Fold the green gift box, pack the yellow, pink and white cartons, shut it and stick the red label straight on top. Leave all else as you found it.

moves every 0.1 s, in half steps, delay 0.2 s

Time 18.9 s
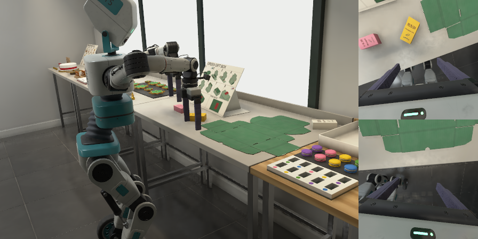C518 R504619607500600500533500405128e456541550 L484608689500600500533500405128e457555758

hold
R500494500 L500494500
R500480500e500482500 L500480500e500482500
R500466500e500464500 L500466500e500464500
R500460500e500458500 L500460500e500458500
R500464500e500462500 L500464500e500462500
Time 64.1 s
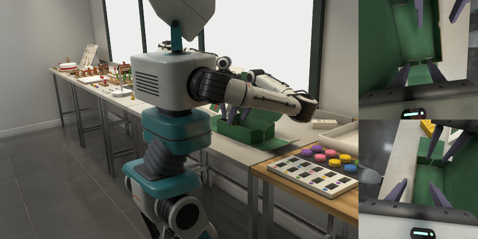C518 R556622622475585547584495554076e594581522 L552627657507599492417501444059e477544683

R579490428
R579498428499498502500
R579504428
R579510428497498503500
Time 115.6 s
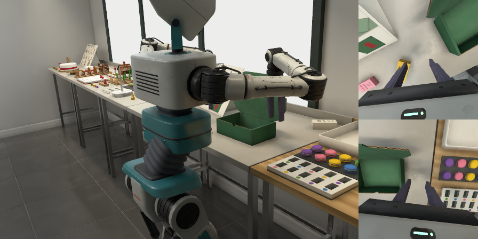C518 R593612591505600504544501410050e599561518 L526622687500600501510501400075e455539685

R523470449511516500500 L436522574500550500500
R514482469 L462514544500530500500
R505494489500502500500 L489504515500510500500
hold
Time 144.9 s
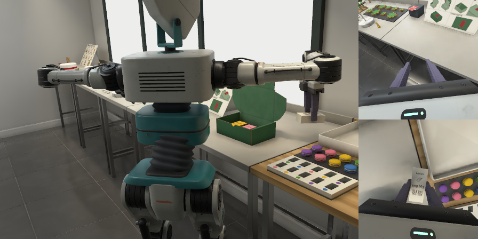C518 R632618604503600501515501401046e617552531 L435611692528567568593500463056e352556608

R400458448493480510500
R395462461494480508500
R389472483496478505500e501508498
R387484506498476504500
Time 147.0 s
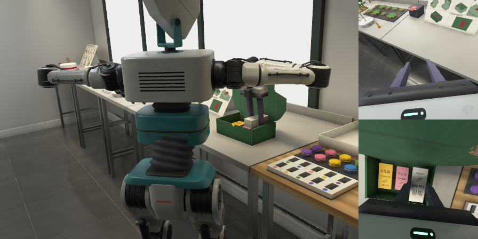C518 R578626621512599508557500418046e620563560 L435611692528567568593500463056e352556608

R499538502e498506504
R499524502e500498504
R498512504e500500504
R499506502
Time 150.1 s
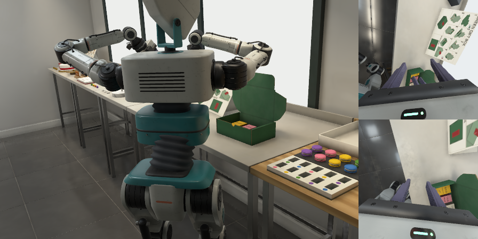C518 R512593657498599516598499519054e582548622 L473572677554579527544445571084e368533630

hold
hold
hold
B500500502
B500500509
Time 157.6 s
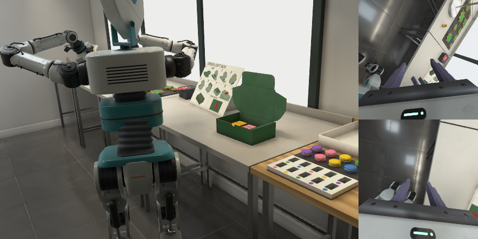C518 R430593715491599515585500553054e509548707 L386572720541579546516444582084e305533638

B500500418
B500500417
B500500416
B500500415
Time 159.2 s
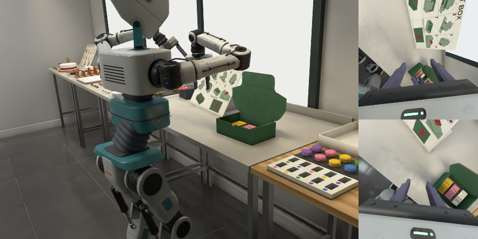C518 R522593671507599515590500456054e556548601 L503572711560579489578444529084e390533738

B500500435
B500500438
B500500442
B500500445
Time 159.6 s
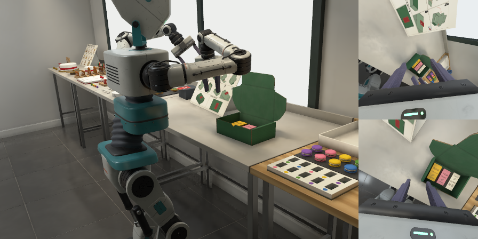C518 R532593652511599514578500438054e551548576 L522572695557579477582444512084e418533745

B500500449
B500500454
R499500502 B500500458
L497500501 B500500463
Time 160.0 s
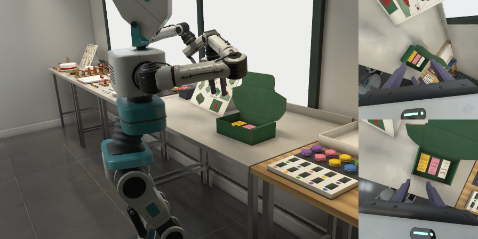C518 R538593635513599512567500426054e544548557 L535572679552579467583444498084e442533746

B500500468
B500500473
B500500477
B500500482
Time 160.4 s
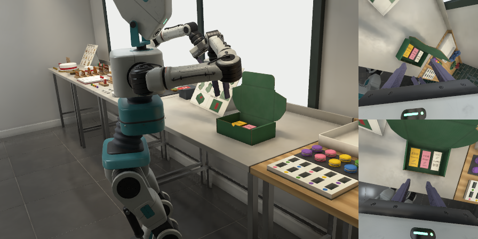C518 R540593623514599510558500418054e537548545 L542572667548579461582444488084e457533745

R499500502 L501500503 B500500488
B500500493
L499500502
hold
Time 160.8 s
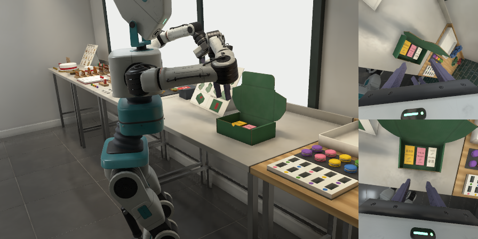C518 R541593617515599509553500415054e533548539 L545572661546579459581444484084e464533743

hold
hold
R516534509500498500530 L537494497
R531570518500496500500 L573490494
R537586521500496500500 L589490492
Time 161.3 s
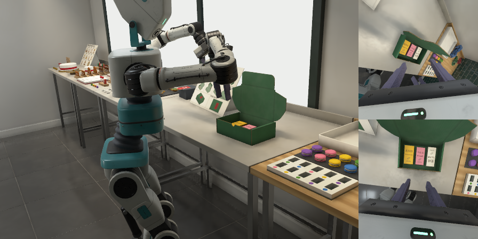C518 R541593617515599509552500415054e532548539 L546572661545579459581444483084e465533743

R535584520500496500500 L588490496
R532582521501496498500 L582488498e553484465
R530576520501496498500 L577490500e546484466
R519546511 L548494500
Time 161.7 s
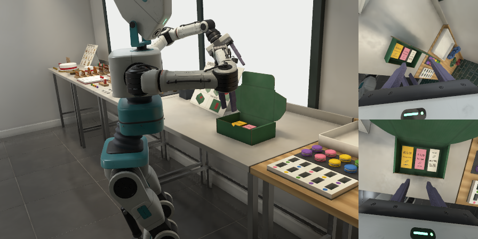C518 R548610621514599509555500416068e533557542 L563570660545579458582445483084e477530737

R505514502 L515498500
hold
hold
R500514500 L500528500
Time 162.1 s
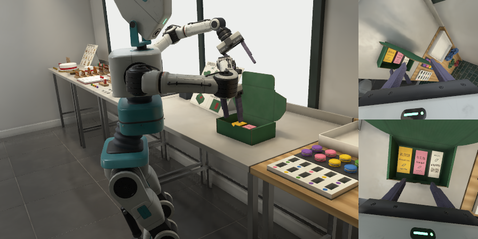C518 R552621624514599509557500418084e533562544 L574569659545579458582445483084e484528732

R498530499 L500556500
R498536499 L500568500
R498534499 L498562499503504499500
R498520499 L499542497513520491500
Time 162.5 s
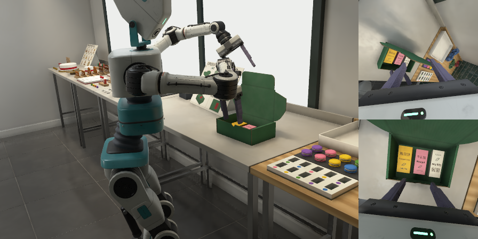C518 R552624624514598509556500417084e533564543 L574574659545579459581444483084e484530733

R499518497 L502520495524538480500
L501510494529538474500e498496499
L496510494528530471500
L494510493525522474500
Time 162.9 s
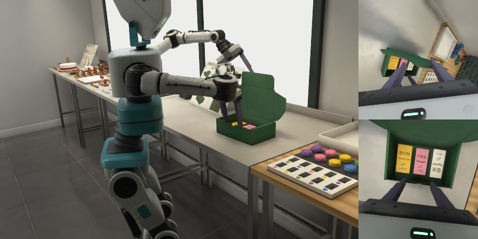C518 R552626624515598510557500418084e533566543 L573584659545579459573441466084e485534734

L497514492521518477500
L500518491522516481500
L500522489522516486500
L500526489522514490500
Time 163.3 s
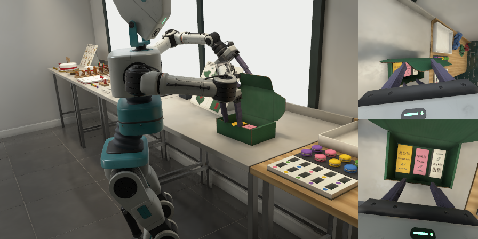C518 R552626624515598510557500417084e533566543 L572585657555576465552436443084e483533735

L499528493520514494500
L499530497518512499500
L498532499516510503500
L497536501516510507500
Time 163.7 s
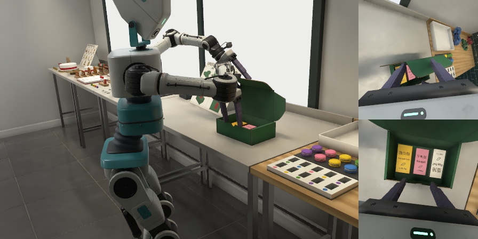C518 R552626624515598510557500418084e533566543 L571588655558575469540441430084e484532733

L497538503516512507500e516492483
L493538501520520509500
L490536502525526509500
L496534505520518514500
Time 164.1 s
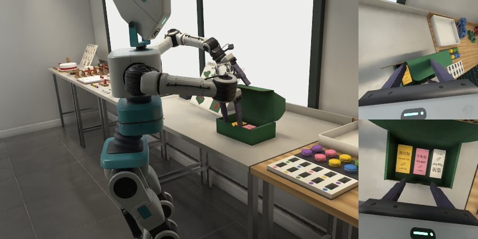C518 R552626624515598511557500418084e533566543 L570593654555579472534449421084e487532731

L499532506511506518500
L501528507506498520500
L504522506503494517500
L502502505501494503500
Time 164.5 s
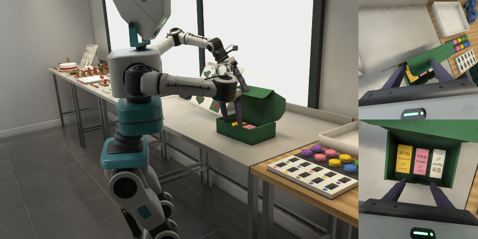C518 R552626624515598511557500418084e533566543 L568597654545586476527461412084e490531728

L498478505500496489500
L498460510492484490500
R499514497 L504452515486472498500e479480508
R499494497 L506452516502468514500
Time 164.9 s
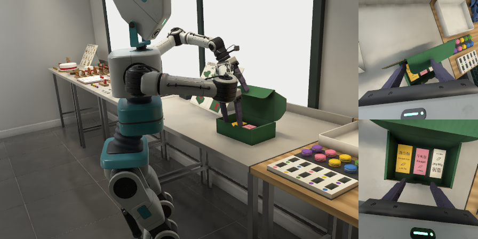C518 R552626624515598510557500418084e533566543 L568596655545586477530461413084e490530728

R503470493499500502500 L502456514522472530500
R530438472505504502500e499464469 L502470516520480520500
R553418447510508502500 L504490526510484502500
R563412438513510501500 L507500534502486495500
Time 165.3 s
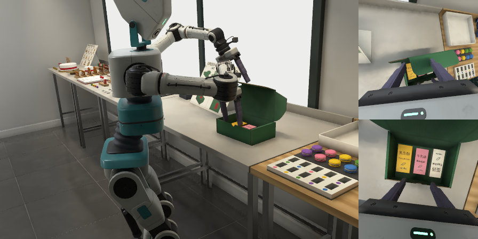C518 R552623623514598510557500417084e533564542 L569586658541590489551467421084e491522722

R566414437513512501500 L508502532501488494500
R566416436511512500500 L508502530502488495500
R566416436511510500500 L508500530502486495500
R573418445513512499500 L508500530501486494500
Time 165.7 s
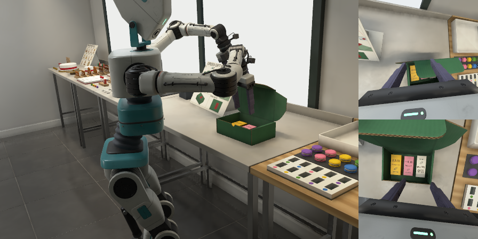C518 R565605611514597518550508414084e531557530 L570585664543590497559470425084e491521722

R584424461516514498500 L508500530501488494500
R597442500521516496500 L508502532502488495500e490494507
R607462540525518494500 L508502532503486493500
R607482568525520489500 L508500530501486494500
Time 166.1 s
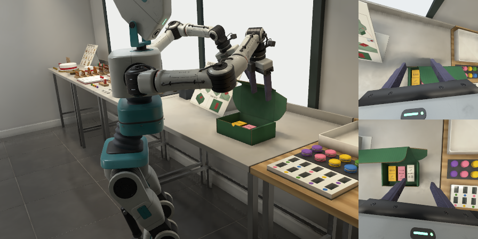C518 R581587599516595527542518411084e529551525 L572584671547588502565467431084e489521724

R602498586521518488500 L508502532501488494500
R590514598518514490500 L508500532502488495500
R575522597512510492500 L507500527502488495500
R544518564505506494500 L505500518502492496500
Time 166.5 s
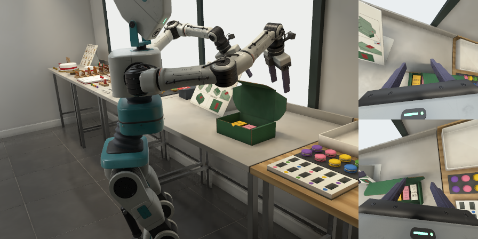C518 R604581611525588540532532411084e533550539 L573585678551586508570465437084e487521726

hold
hold
R500502500501500498500
R503506503500500500500 L500504500499500502500
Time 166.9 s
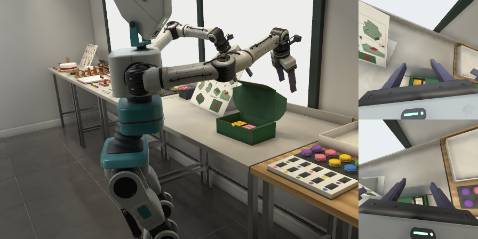C518 R614584624529585544529536411084e534549555 L574585682552584512572464441084e486521726

R504524506498500505500 L504524502492502507500
R506544507493500510500 L509546504487504514500
R505560504491502509500 L506560505490502513500e515524500
R500562500 L502562501493502510500e511520500
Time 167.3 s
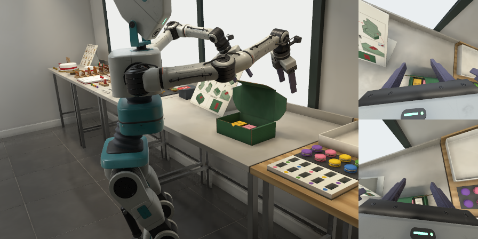C518 R614587624528585544528536411084e534549557 L574587682550586510573464442084e487522727

R496562494497500503500 L496562494e510522502
R492558494498498505500 L494558493497500501500e509520504
R480536500497498507500 L491536487
R475512497499500508500 L488512479500498500500
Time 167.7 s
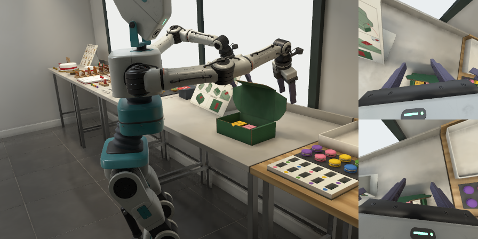C518 R614600624524589540526533409084e533554562 L575600682543590504575467442084e489528727

R476498489502510505500e505504456 L483498479499488497500
R482496485506522501500 L482494487498478495500
R483496484505530498500 L477496492500470496500
R481498485503536499500 L477498492502464496500
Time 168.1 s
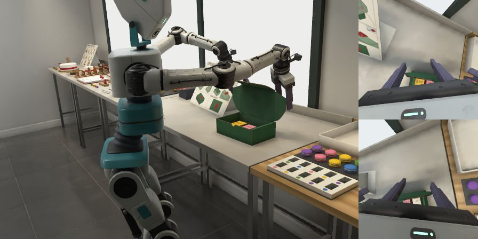C518 R610604623521590539522534409084e534556557 L573605678544590505577466446084e491528726

R478500486501538498500 L477498487503462499500e523478464
R475500491501538498500 L478500481501462498500e527478460
R471502496505538504500 L481502474495462498500e525486463
R466504502506536511500 L485504469487462499500
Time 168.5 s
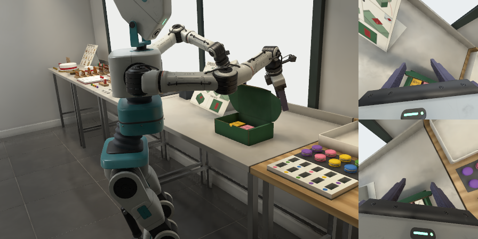C518 R607604618533589533499535406086e533559543 L567604677543589518587465466085e493525722

R470510504503532519500 L490508474482466505500
R472510509498526523500 L497510472478472510500
R472508514498522523500 L500508471478478510500
R475506517499516522500 L504508467481486509500
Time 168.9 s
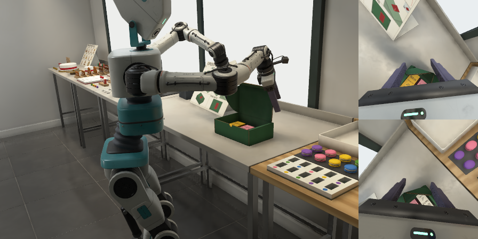C518 R600605617535590525472535411085e533558541 L563605672536591523593465493084e497523716

R477504522504502521500 L511506466480500504500
R478500530510486518500 L517502466481514498500
R481500533510470511500 L523502473485530495500
R485502533510460502500 L523502473493540492500e493512516
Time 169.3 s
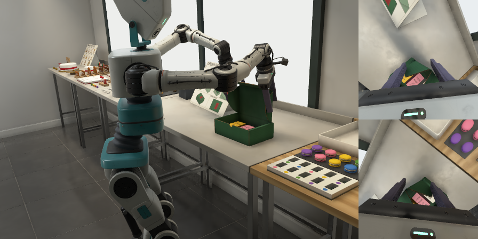C518 R595606620522595522458529414085e534557548 L564606666528595512595471507084e499526716

R482508520515456487500 L512508473506544481500
R473512506519456473500 L496512470519546471500
R470512498515452472500 L488514468523550478500
R471512500508446477500e490522454 L491514472520554485500e497498501
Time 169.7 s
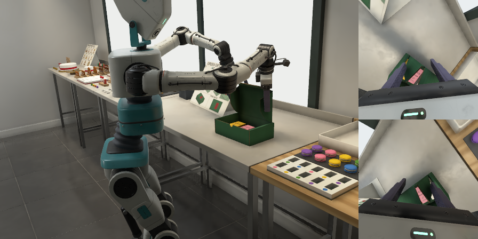C518 R591607626513593534482536408085e534560547 L567607660537593499592464483084e498528719

R478516501507454485497 L491516481512548488500e492506512
R482518496509464491500 L489516486505536489500e489512519
R485520495510470493500 L488520488503528488500e490512517
R485522493508474493500 L488522488505528489500
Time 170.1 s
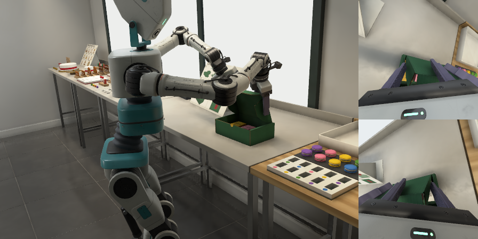C518 R585609625514587546522543412085e531567535 L565609654548587495573457447085e497529720

R485524493506476492500 L488522488506526492500
R487522494506478492500 L489520491506520492500
R494514499504486495500 L494514493504512495500
R497506503
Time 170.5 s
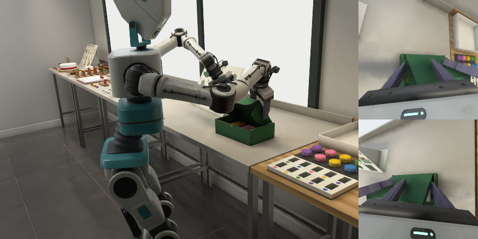C518 R581613623509584554542546422084e529572530 L562613652554584488556454432085e495531724

hold
hold
R495506502 L485464500509520504500
R493510501 L468428499520542509500
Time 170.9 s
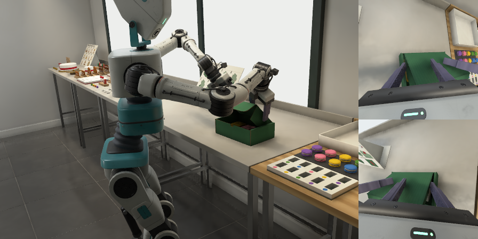C518 R581615623508583556548546425083e528573528 L561615651555583486552454428084e495532724

R493512497499498502500 L461420489525558507500
L462438483531564505500e478458495
L469456477533568500500e491466485
L473468468532570497500e505476480
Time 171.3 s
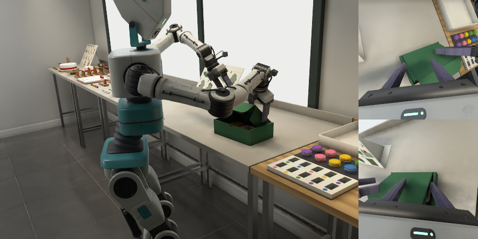C518 R580616623508582556548546426083e528574528 L554602650546587482526468409084e489525726

L479480464530570496500e515486476
L486490463530570496500e522488470
L497502459531570494500
L510510454531570494500
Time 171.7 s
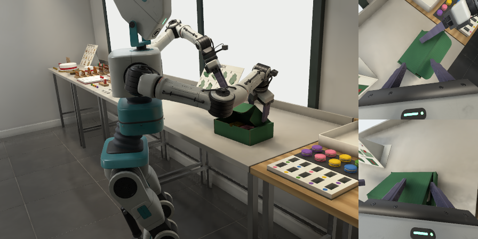C518 R580616623507582556548546426083e527574528 L549596643539590482474492404084e490519722

L524522447530570496500
L532534449528564497500
L533540475518538495500e534514458
L528542506508512493500e514510484
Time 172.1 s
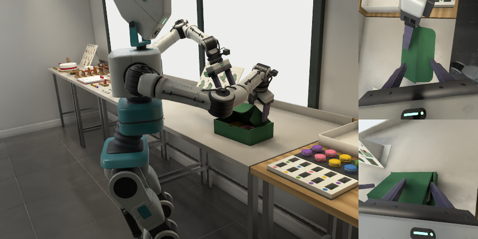C518 R580616623507582556548546426083e527574528 L552599632532593485429513431084e499519712

L521532516505498489500
L519522517508494488500
L518514515508496488500
L518510515507496490500
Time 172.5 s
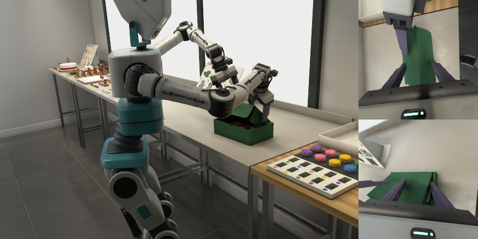C518 R580616623507582556548546426083e527574528 L557607632536593489424522439084e504522706

L518506515507496490500
L517504512506496492500
L514502508
hold
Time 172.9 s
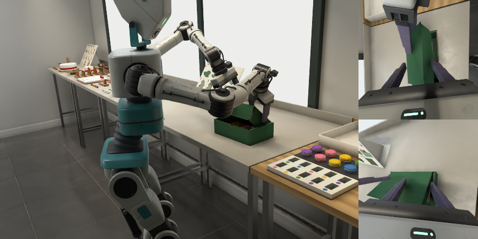C518 R580616622507582556548546425083e528574528 L560608635543590494427530438085e504521704

hold
R493506497490500498500 L505512504
R490510493478500495500 L500524504
R489514491474500495500 L495532502
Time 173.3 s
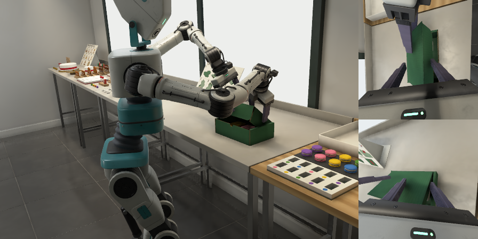C518 R580616622508583555548546425083e528574528 L561609635543590495428531438085e504521704

R490518489472500494500 L491534496
R490518489472500494500 L489536491
R491518491472500494500 L487534490e512508483
R494516493478502495500 L486516492498502505500
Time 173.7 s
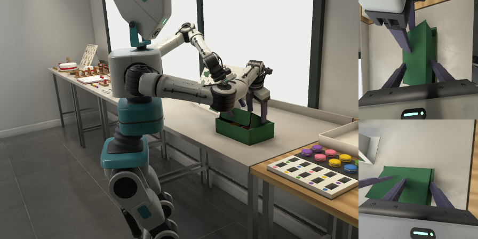C518 R578618621513591539549529418082e529570531 L559616635544590495428532438084e506524703

R495514496485502495503 L485490495493502510500
R497514497483500494500 L474460508491496509500
R497516497476500494503 L461438524491486505500
R499518497473502492503 L449438554488474503500e440468565
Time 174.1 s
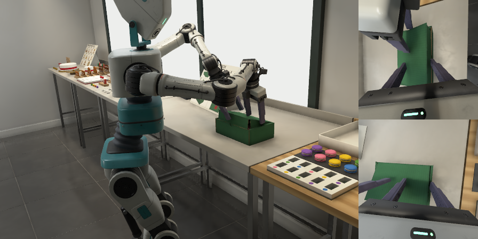C518 R577621620517595526549515414082e531567535 L555617633540591492427526437084e507525703

R498518499473502492500 L442448579483462503500e423478584
R502516501478502495500 L438464597480452506500e410498598
R502516501486502496500 L439480606477444507500e402518601
R502510501493502497500 L443492606475442506500e395536595
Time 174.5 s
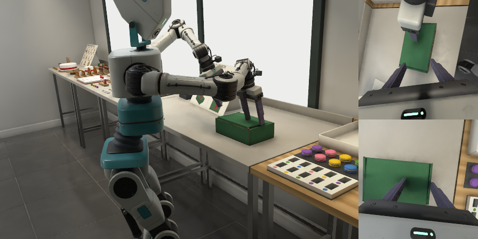C518 R576624619522597508549496413085e533565543 L544604647540591491442517420084e494519717

L450498596477444507500e399546582
L469502558487466505500e437534546
L488504521497488503500e482512511
Le500498500
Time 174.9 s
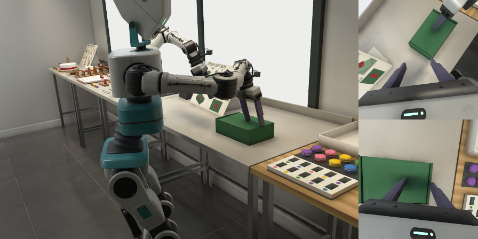C518 R576625619523597503548492413084e533564547 L532602668540591490478499402084e472526738

L502502501
R502504501498500499460 L500502509502500501460
R502492501500500500460 L493504554505506498460
R502480501500502500460 L485506605511514496460
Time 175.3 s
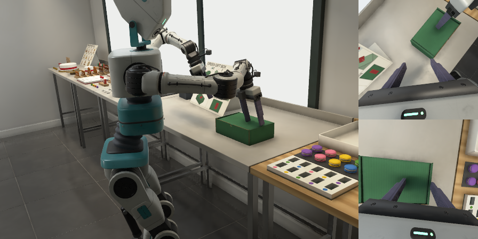C518 R576625619523597504548492413085e533564547 L532602669540591491480499402084e469528740

R501468503499502497460 L479510629515518496500
R502466501500500500466 L476514632518516495461
R505472494503500503500 L470514629519516491500
R508476488505502504500 L465512627522516490500
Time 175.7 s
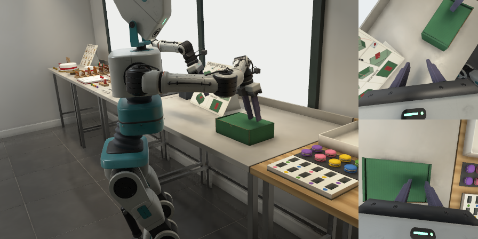C518 R576620620523597503548492413045e533562547 L528604691542591494470507405046e451542748

R512484483505502504500 L458512626522514490500
R515492476504502506500e498494484 L457512625522514490500
R516498474504502506500e497494481 L455514624522514490500e405586448
R515496476504504506500 L450514625524514491500e418574443
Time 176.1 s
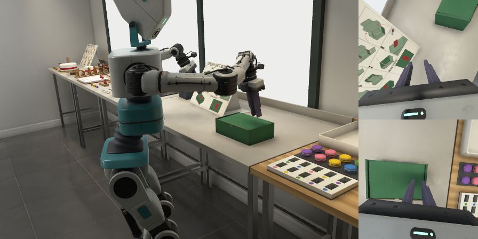C518 R578616616519598506547496412022e533560545 L520607718548588501460523411040e425568747

R515494476504504506500 L450512625525512489500e430560442
R514488478506502507500 L452510625525512489500e440542444
R514488478506502507500 L452514625526514490500e454534451
R514486478506502507500 L457514625526514490500e465526460
